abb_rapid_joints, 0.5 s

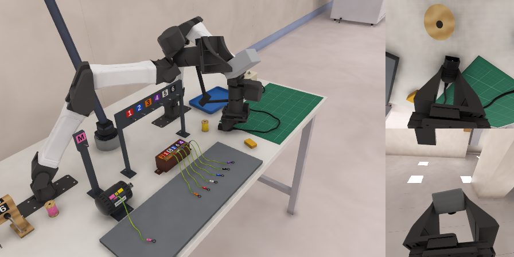R joints 63 39 58 -32 144 -36, 466 158 1170, 96 11 25, -5 96 -26, 56. L joints -11 10 119 50 91 9, 314 347 814, 2 3 -100, -35 94 2, 30. Camera 895 -519 1514, -55 62 -56, 77 63 -5
T_ROB_R: MoveAbsJ [62.9,39.2,58.3,-32.2,143.5,-36.2], vmax, fine, tool0;
T_ROB_R: g_MoveTo 56.0;
T_ROB_L: MoveAbsJ [-11.2,9.8,118.7,49.7,91.4,9.3], vmax, fine, tool0;
T_ROB_L: g_MoveTo 29.7;

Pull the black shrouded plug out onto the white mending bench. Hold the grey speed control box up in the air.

T_ROB_R: g_MoveTo 46.0;
T_ROB_L: g_MoveTo 44.7;
